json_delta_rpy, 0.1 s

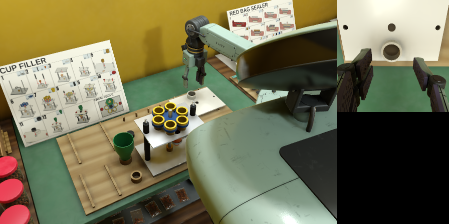R 815 -155 108, -1 0 -100, -12 99 0, 58. Base. Camera -91 338 864, 68 -29 -67, -38 -93 2

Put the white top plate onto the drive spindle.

{"arm": {"position": {"x": 0.5, "y": 0.1, "z": -0.8}}}
